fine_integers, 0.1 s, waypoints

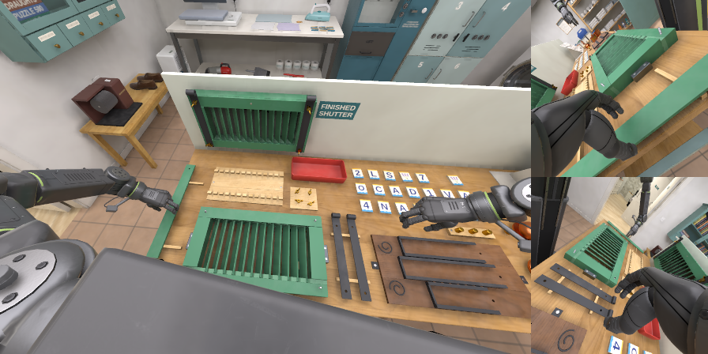R 369 -336 233, 0 0 -100, 4 100 0, 40, tips 13 13 104, 20 66 105, 5 66 105, -8 34 56, -18 33 50. L 322 457 49, 0 -1 -100, -13 99 -1, 51, tips 12 -7 105, 20 -71 105, 5 -71 105, -8 -34 56, -18 -33 50. Base. Camera 123 17 688, 56 13 -82, 22 -98 0
36942,-33636,23267,631,31409,-6,4043,1269,1275,10414,1961,6598,10504,533,6558,10535,-829,3367,5574,-1754,3262,4989,32206,45657,4855,2094,-31312,107,5141,1241,-716,10453,2026,-7104,10502,547,-7131,10499,-849,-3382,5556,-1813,-3293,5025,0,0,0

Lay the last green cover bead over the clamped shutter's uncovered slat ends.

36897,-33689,23264,827,31372,-31,4048,1285,1245,10453,1960,6682,10550,533,6573,10536,-834,3375,5605,-1728,3261,4979,32221,45641,4535,2049,-31376,-18,5188,1251,-656,10454,2022,-7026,10499,555,-7189,10494,-851,-3383,5552,-1791,-3294,5039,27,1,2
